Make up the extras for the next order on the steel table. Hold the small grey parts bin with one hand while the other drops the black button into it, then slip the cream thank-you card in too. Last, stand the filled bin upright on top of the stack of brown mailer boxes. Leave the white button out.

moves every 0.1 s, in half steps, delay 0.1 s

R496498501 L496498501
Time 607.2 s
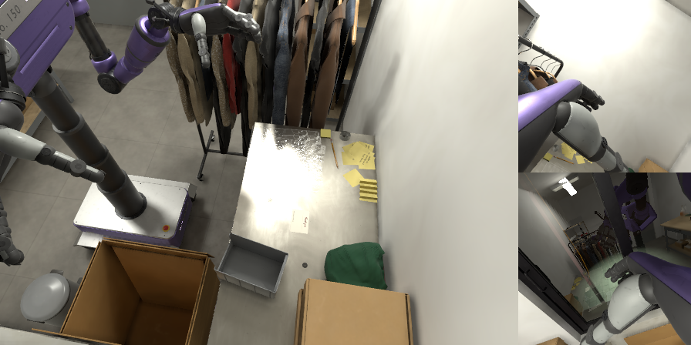C557 R398639319572552455447500415168t526482716i537682718m507683719r478684713l451681680e294569296 L470676493549519415415531458168t526518716i537318718m507317719r478316713l451319680e319762551

Ri499500500m500497500
Ri496500500m500466497r500482502l500496502
R496498501i493500499m501423474r501428488l503461511
Ri492500499m503406433r503397448l510407492
Ri494501499m503434426r504414407l513395443
Rm503473448r503462420l509434421
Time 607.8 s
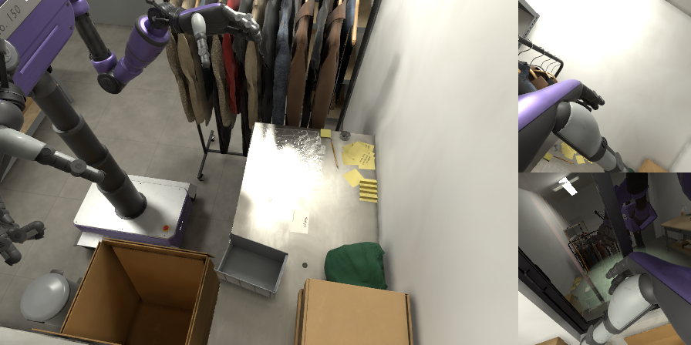C557 R398639319572552455447500415128t526481716i529682717m509589671r479589679l457607684e294569296 L470676493549520415415531458168t526518716i537318718m507317719r478316713l451319680e319762551

Ri499500500m501494480r502494459l502483439
Rm501498489l500501477
Rm500500492r500500497l500503492
Rr500500498l501501495
Rl501500497 Li498500500m500511500r500503500
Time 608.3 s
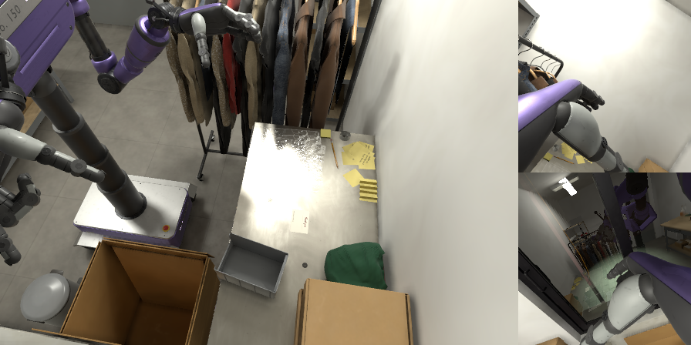C557 R398639319572552455447500415122t526481716i527683717m511576630r483570616l462568607e294569296 L470676493549520415414531458168t526518716i537318718m507317719r478316713l451319680e319762551

Rl501500498 Li495500500m500545491r500534500l501514507
Li492500499m501587458r501589476l506562509
Li492500499m503589421r504606424l512605475
Lm504553431r503569409l510591430
Lm502517463r502522439l506543419
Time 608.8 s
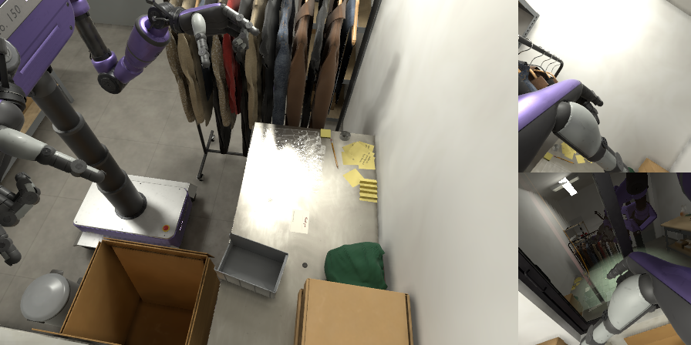C557 R398639319572552455447500415122t526481716i527683717m511576630r483570616l463568605e294569296 L470676493548520415414531458125t526519716i528318717m509417657r481424661l460411674e319762551

Lm501504488r501501481l500505454
L498498500m500501491r501500496l500499483
Lr501500496l501500497
R503496504502502502500t500505501i499487502 L501500496496502499500t500495501i500513502r500499494l501500496
R522492510513504504500t500512501i499481502 L517502482484506499500t500488501i500519502e529498525
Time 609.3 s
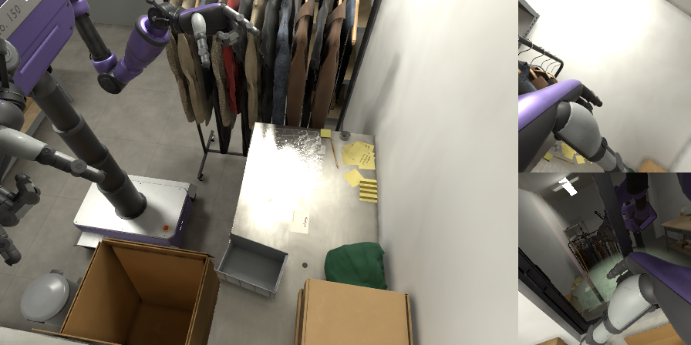C557 R398639319572552455447500415122t526481716i527682717m511576630r483570616l463568605e295568297 L470676493548519415414531458121t526519716i527318717m510424630r483430620l462432606e319762551

R548490515526508507500t500512501i500483501 L535504469470510502500t500487501i500517501e540500547
R575494520541512510500t500513500i500488500 L549508458456514502500t500487500i500512500r500500499e541498543
R592500521551516511500t500513500i500488500 L550508452443518503500t500487500i500513500e534494508
R593512517554518508500t500513500i500487500 L542504451440518504500t499487500i499513500
R586524512554518504500t500513500i500488500 L529498460438514508500t500487500i500513500l501500500
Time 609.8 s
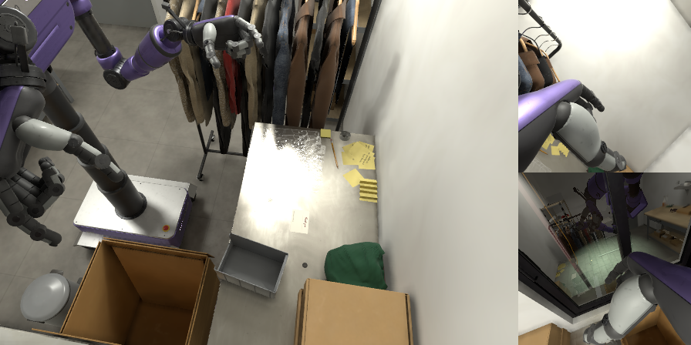C557 R418640325560573468433524430084t527504717i526652719m511576630r483570616l463568605e306566301 L481675480534482408408512464083t526495717i527349719m510424630r482430616l462432604e325762559

R579532509555518498500t500512500i500488500e568530503 L516494468439514510500t500488500i500512500
R575538510553520492500t500512500i500488500 L507490474439514510500t500488500i500512500
R573540510551524490500t500511500i500488500 L502486481439512512500t500489500i500512500
R574546512549526491500t500511500i500488496 L501486485441514513500t500489500i500512495
R572548513549526489500t500510500i500488489 L500484490443514513500t500489500i500512488
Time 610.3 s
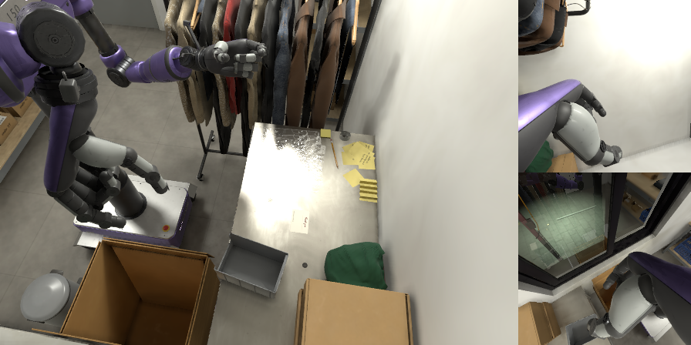C557 R439651329555583490419550469056t527523718i526633718m511576630r483570616l463568605e319575300 L483669475525436427403486478055t526477718i527368718m510424630r482430616l463432604e329761564

R570548515550528486500t500510500i502488482e554554494 L499484496443516513500t500490500i502512480
R569546517550530484500t500510495i503489484e550554494 L498480498443518511500t500490493i502511484
R567542520548530485500t500510489i502490490e548558493 L498476500443518511500t500490487i502510491
R567542522548532485500t501510484i501492496e548560493 L502472498443518511500t501491483i500503498
R569542521548532485500t501509483i500497499 L504468491445518511500t502491485i501505500
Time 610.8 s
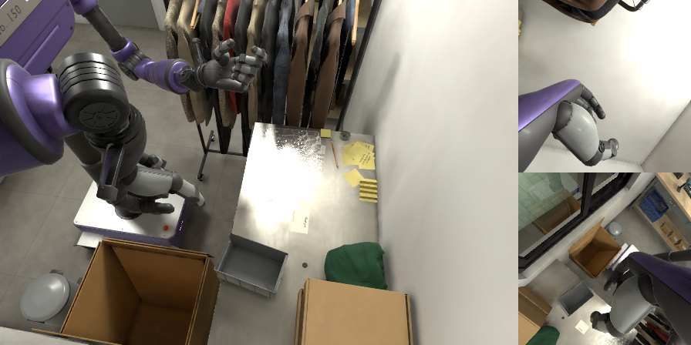C557 R460664336561579506422559520029t527540707i529615698m511576630r483570616l463568605e327587297 L485662477527409469405470505029t527460705i529385698m510424630r482430616l463432604e342758569

R571540521548532485500t502511489i500497500 L508464488445518509500t502489491e579466475
R572536523548534485500t501509495 L514464487443518511500t501491496i500504500e599456487
R572532527548536485500t500502504i500496499m500500499r500500499l500500499 L519462482443518511500t499500502i500504498m500500499r500500498l500500499e608446481
R570530527546536485500t499493504i500499500m500501500r499500500 L521462473443520511500t499506502i499501499m500500501r500500499l501500500e606440467
R572526525548534485500t500498498i500499500m500500501 L523458463443520511500t501501499i500501500e586444439
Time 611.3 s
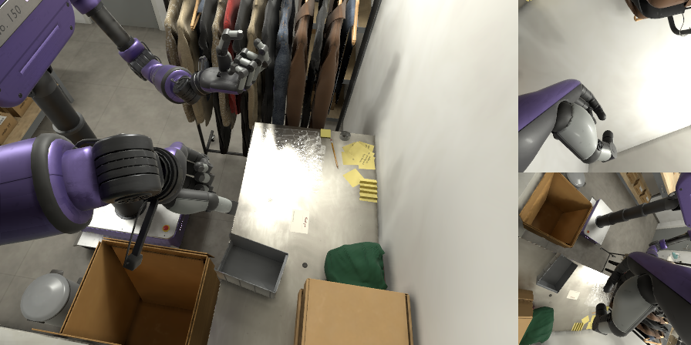C557 R479673342570570513440548563019t528549699i530612698m511576629r483570615l463568604e332601293 L489654477534407511410472533019t528452698i530388697m510424629r483430615l463432604e361749561

R572526523548534485500t501502496 L524456455443520513500m500499501l500500501e574442420
R571524521548536487500m500500501l501500500 L524456446443520513500t501496498e581430423
R571522521548536487500t501505499 L526456442444520515500t500495499e590414430
R571520521548536487500t501508498i501494498m500501498r500501498l501500499 L527458438444520517500t501491498i501508497m500500498r500499498l501500498e588406430
R570518517548536487500t500502500i500499500m500501499r501500499 L524456434444520517500t500499500i500501500m500500499r500500499l501500500e582400427
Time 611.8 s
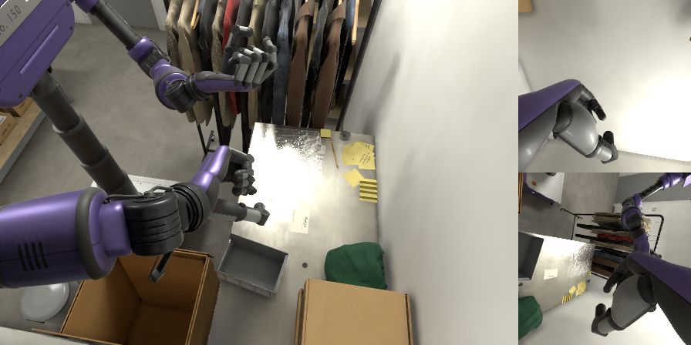C557 R501679348579559514471517594017t529550696i530612698m511576630r482570616l463569604e336617291 L498646466549429551420488559017t529449696i530388698m511424629r483430615l462432604e380731541

R566516514551538488500t500502499i500496498 L521458429444520517500t500500501m500500501r500500501e573394427
R561516511551538490500t500499501i500502501m500500502r500500501l500500501 L518460425444520517500t499502501e566390428
R559514509549536491500i500501500 L515462428443518519500e558388432
R554514506547534491500 L512464435443518521500e549390440
R545514503546534493500 L509468441447516520500e539398450
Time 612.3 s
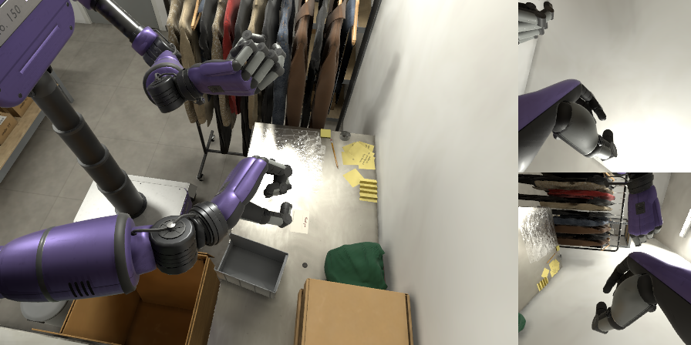C557 R520683351585551509506473596014t530553696i530611698m511576630r483570615l462569604e339636290 L505639448565470570430512570015t529447696i530389698m511424630r483430616l463432604e396703522

R537512501544532494500 L506472448451516520500e533408461
R529510501540530494500 L502476457455514519500e529416472
R523510502536526495500 L500476467456512517500e527424481
R521508502534526496500 L501478475458510516500e524430487
R516512501532524498500 L502480481461508518500e521436492
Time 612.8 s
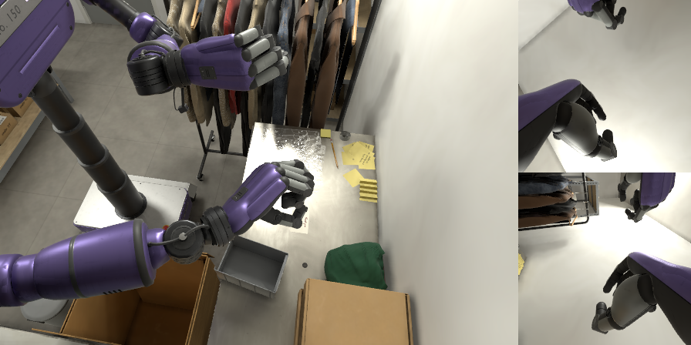C557 R531686350587550504531440574014t530553696i530611698m511576630r483570616l462569604e339658292 L507636435573513568432531567015t529447696i530389698m511424630r483430616l463432604e402682513

R513512502530524498500 L502478487463506517500e520438496
R510510498528524499500 L500478492465504517500e521438502
R506510499531526500500 L499476496465504517500e521440504
R506510499531526500500 L498472502463502519500e520440510
R504514499531528502500e527620576 L500470508459500520500e521436512
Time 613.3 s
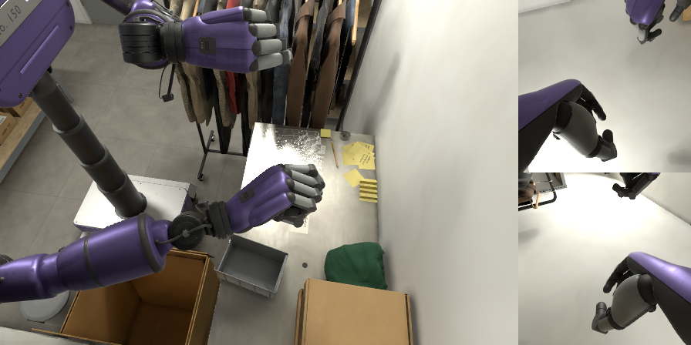C557 R534690350584554499549423541014t530553696i530611698m511576630r483570616l462569604e338684299 L508633431569549554428541556015t529447696i530389698m511424630r483430616l463432604e408666514

R502512500536534505500e529618588 L503462514454496523500e523422516
R498512500540538507500e535622605 L504454520448494528500e525410522
R494514503543542510500e541614616 L507444523447490531500e521396523
R493514503541544514500e550596623 L512442520447486531500e516390519
R491510508538546517500e563570624 L517446505449482530500e504386509
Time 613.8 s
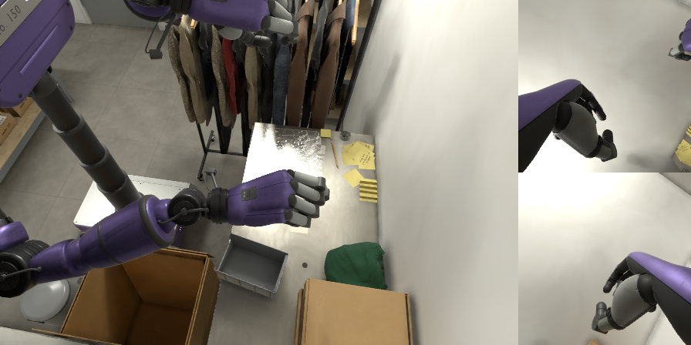C557 R534695349577564496564423491014t530553696i530611698m511576630r483570616l462569604e342710319 L509624433547583529413540529015t529447696i530389698m511424630r483430616l463432604e414641520

R491510508536546519500 L522452490451482530500e493382495
R494504511533546522500 L524464477458482524500e481398485
R496502513532546526500 L521476473467484519500e472416473
R499494518530548531500e614448604 L515488475476490511500e474442468
R504490520527548534500e623420600 L510494480482494503500e479464474
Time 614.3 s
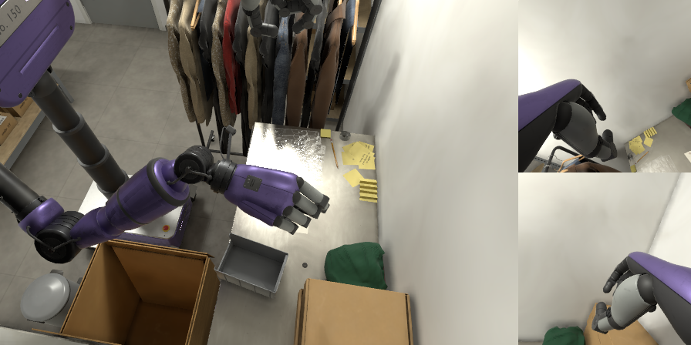C557 R532699351559580495563450441014t530553696i530611698m511576630r483570616l462569604e359715344 L514617426520598504402520503015t529447696i530389698m511424630r483430616l463432604e408614515

R512480518523546534500 L504500489489496498500e486486482
R518476519521544537500
R520474519517538533500
R518474517512530528500
R512478510506522521500 L496500501
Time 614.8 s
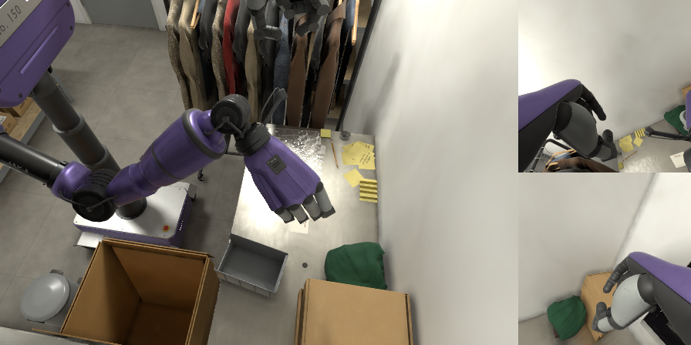C557 R535697355534594497547480414014t530553696i530611698m511576630r483570616l462569604e385689367 L515617424521598499402521500015t529447696i530389698m511424630r483430616l463432604e409614516

R507480505502516512500
R500486502499508504500
hold
R496494501498500498500
hold
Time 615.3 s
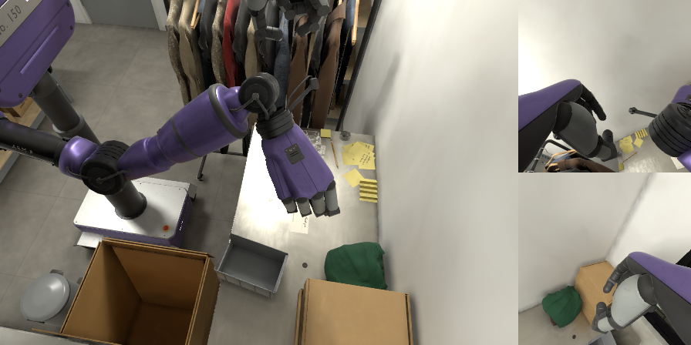C557 R537694356525597497540486409014t530553696i530611698m511576630r483570616l462569604e390679372 L515617424520598500402520501015t529447696i530389698m511424630r483430616l463432604e408614516

hold
hold
hold
R494494501 L492496502
R492494502 L490496502
R494494501 L490496502
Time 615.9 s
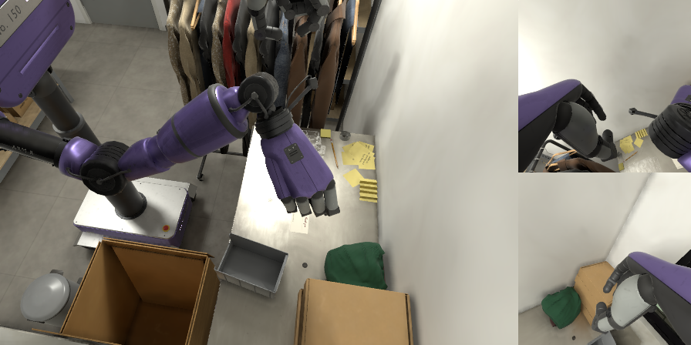C557 R536694356526597496540486409014t530553696i530611698m511576630r483570616l462569604e390680372 L515617424521598500402521501015t529447696i530389698m511424630r483430616l463432604e409614516

hold
hold
hold
hold
R496500501 L494500501
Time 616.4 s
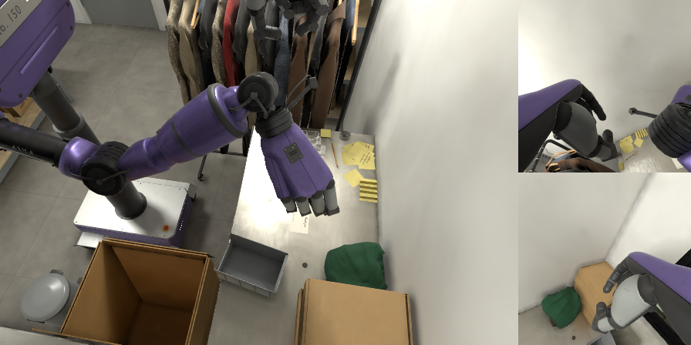C557 R536694356525597496540486409014t530553696i530611698m511576630r483570616l462569604e390680372 L515617424521598500402521501015t529447696i530389698m511424630r483430616l463432604e409614516

R496506501e512484522 L494506501e485500474
R496514501e513494526 L494516501e485514472
R496524501e514504528 L494528501e484522470
R498530500e513510526 L496534499e485526472
R496540501e513516524 L496540499e483530473
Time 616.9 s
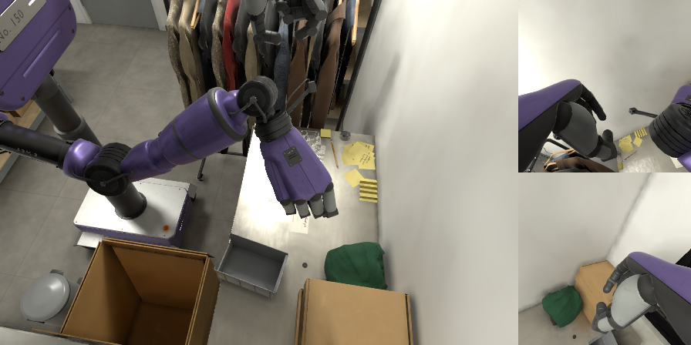C557 R536701356525597497540487409014t530553696i530611698m511576630r483570616l462569604e390686374 L515624424520598499402520501015t529447696i530389698m511424630r483430616l463432604e408621515

R496544501e511520524 L494544499e485536474
R496550499e511524524 L494550501e488542478
R496550501e510524522 L494550501e490542480
R496544503e512518520 L496546503e488534480
R498536500e512514518 L496538501e486526480
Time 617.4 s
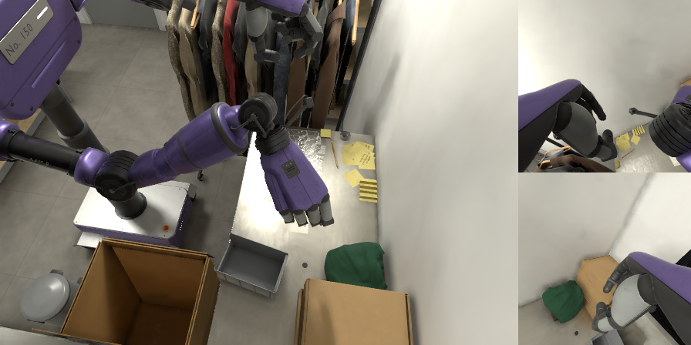C557 R536714356526597497540486409014t530553696i530611698m511576630r483570616l462569604e390700377 L515637424521598499402521501015t529447696i530389698m511424630r483430616l463432604e408637513

R496534499e514512518 L494536501e486522478
R496538499e513514516 L492538502e486526480
R496540501e513516516 L494540499e488530482
R498540500e511514516 L496540501e488526482
R498536502e511512516 L496538501e488524482
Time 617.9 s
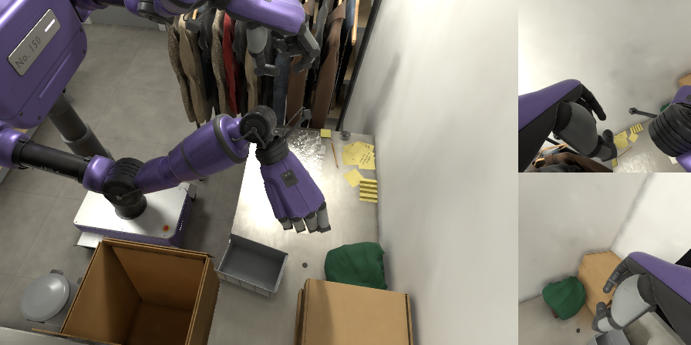C557 R536725355526597496540486409014t530553696i530611698m511576630r483570616l462569604e390711378 L515648424521598499402521501015t529447696i530389698m511424630r483430616l463432604e408648512

R496534501e513512514 L494536501e488522482
R496534501e513514514 L494536501e486524482
R496538501e513518514 L494540501e489528484
R498544502e511520514 L496544501e491532483
R498542500e511518514 L498542502e491530483
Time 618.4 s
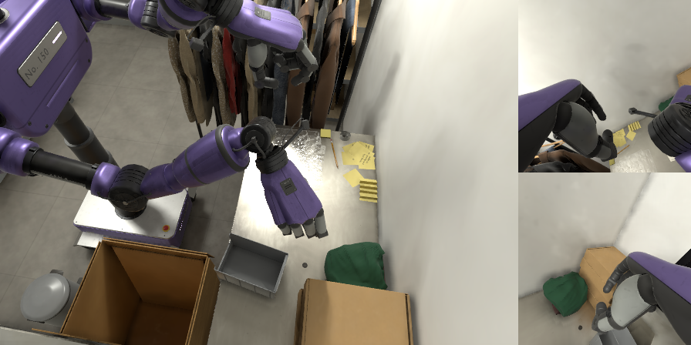C557 R536735356526597497540486409014t530553696i530611698m511576630r483570616l462569604e391723380 L515658424521598499402521501015t529447696i530389698m511424630r483430616l463432604e408660511

R496538501e511516514 L496538503e491526485
R496534501e512514512 L494536501e491524485
R496534501e512516512 L494536501e491524485
R496540499e512518512 L496540501e491528485
R498540498e510518510 L496542501e491528485
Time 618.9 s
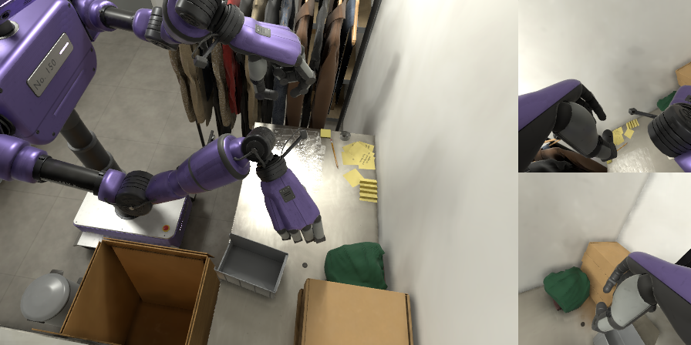C557 R536747356525597497540486409014t530553696i530611698m511576630r483570616l462569604e391734381 L515670424521598499402521501015t529447696i530389698m511424630r483430616l463432604e408672510

R498540500e512518512 L496542501e491530487
R496538501e512520512 L494540501e491530485
R496540501e512522512 L494540501e491530485
R496542501e512524512 L496542501e493530487
R496544501e512524512 L496544501e493532487
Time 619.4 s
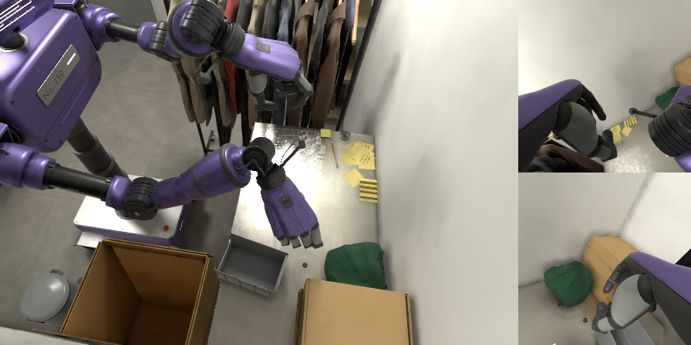C557 R536758356525597496540486409014t530553696i530611698m511576630r483570616l462569604e391747382 L515681424521598499402521501015t529447696i530389698m511424630r483430616l463432604e408685509

R498542500e512524510 L496542501e493532487
R498540500e512522510 L496540501e493532487
R496538501e512522512 L496540501e493530487
R496536501e512522512 L496540501e493532487
R496538501e512524512 L496538501e493532487
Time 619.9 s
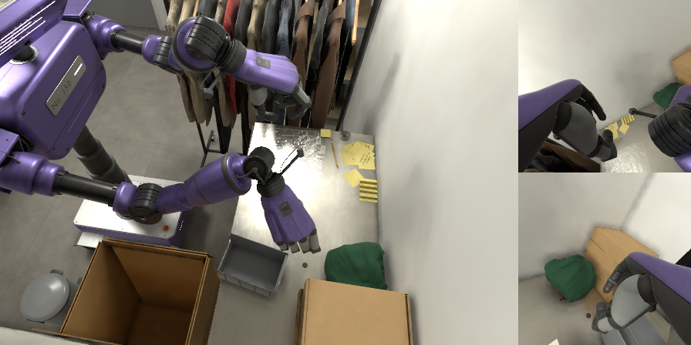C557 R536770356526597497540486409014t530553696i530611698m511576630r483570616l462569604e392759384 L515694424521598499402521501015t529447696i530389698m511424630r483430616l463432604e409698508

R498534500e512522512 L496534501e493528487
R498526500e514516510 L494526501e493520487
R496516501e514506510 L494518503e493510487
R496506501e511496512 L494508503e492502489
Le492492489
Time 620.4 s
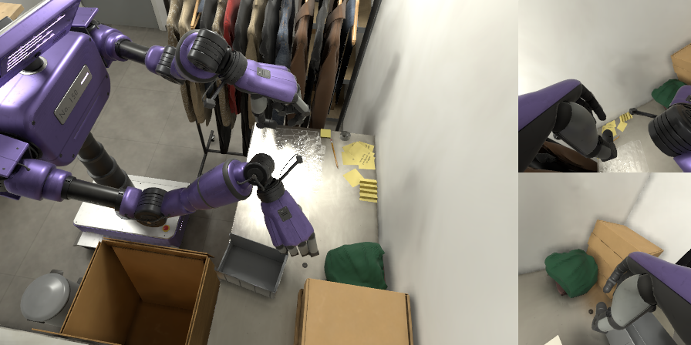C557 R536776356526597497540486409014t530553696i530611698m511576630r483570616l462569604e393769385 L515699424520598499402520501015t529447696i530389698m511424630r483430616l463432604e408706506

hold
hold
L496502501
hold
R496500499
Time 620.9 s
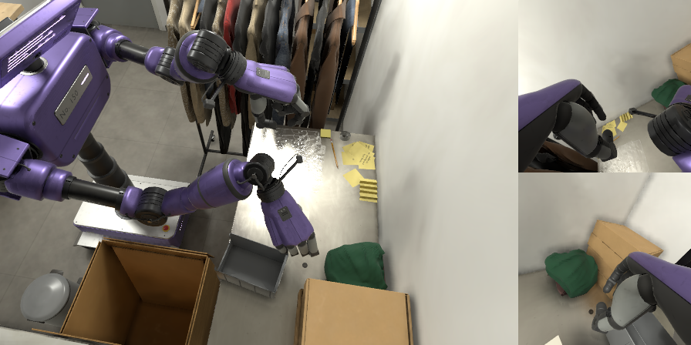C557 R536776356526597496540486409014t530553696i530611698m511576630r483570616l462569604e393768386 L515700424521598500402521501015t529447696i530389698m511424630r483430616l463432604e408706506

R499510494501498504500e510470490
R504526487500496510500e514456475
R511550473501494518500e520436476
R513570463505492524500
R511574463504492522500
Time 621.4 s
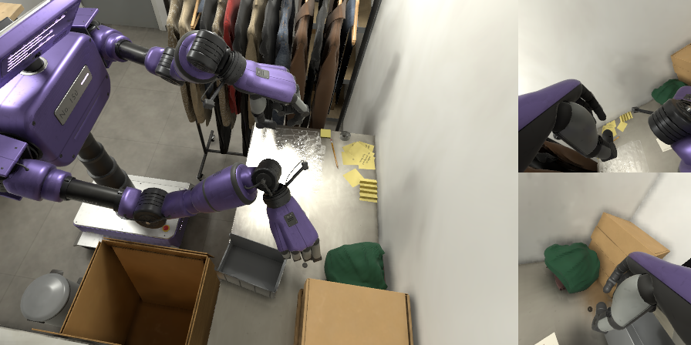C557 R538787351512599498545493411014t530553696i530611698m511576630r483570616l462569604e396759381 L515700424521598499402521501015t529447696i530389698m511424630r483430616l463432604e408707506

R505562473503492516500e519420492
R502556477500494510500e519418494
R498554478499496504500
R493558483500498500500
R494558491
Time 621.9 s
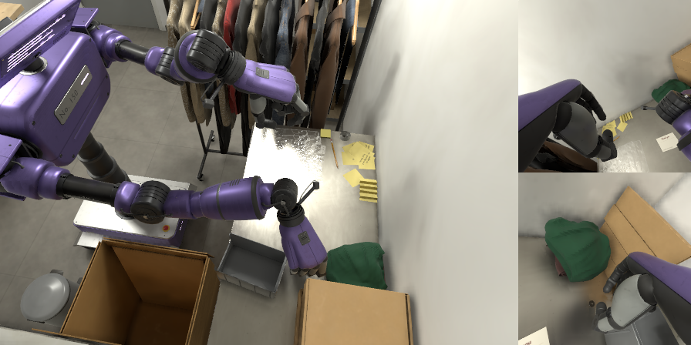C557 R540805345498600500549501413014t530553696i530611698m511576630r483570616l462569604e399747379 L515700424521598499402521501015t529447696i530389698m511424630r483430616l463432604e408707506

R493554493
R489544498
R490532500
R490522500
R488514502
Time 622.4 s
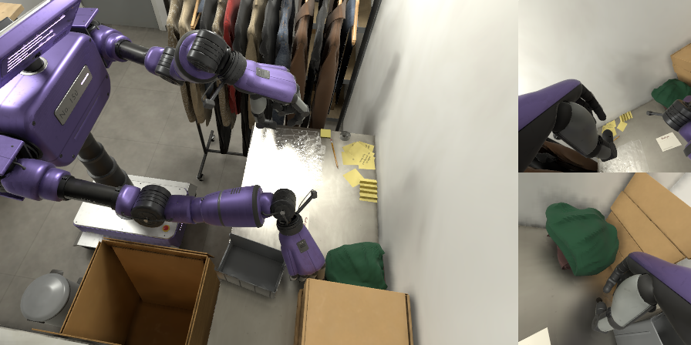C557 R540816344500600500549500413014t530553696i530611698m511576630r483570616l462569604e397752379 L515699424521598500402521501015t529447696i530389698m511424630r483430616l463432604e408706506

R488504502
hold
hold
hold
hold
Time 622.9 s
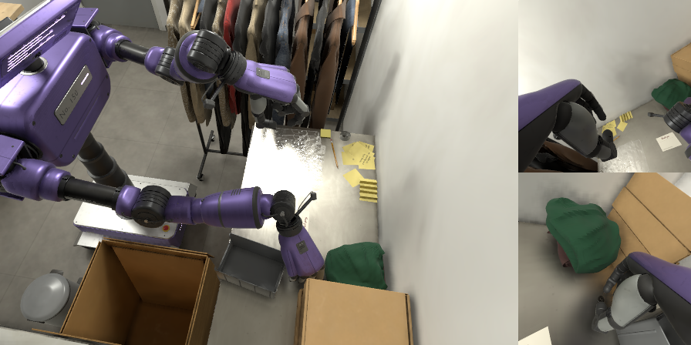C557 R540817344499600500549500413014t530553696i530611698m511576630r483570616l462569604e397753379 L515699424521598500402521501015t529447696i530389698m511424630r483430616l463432604e408706506

hold
hold
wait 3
R493490503
R493492503
hold
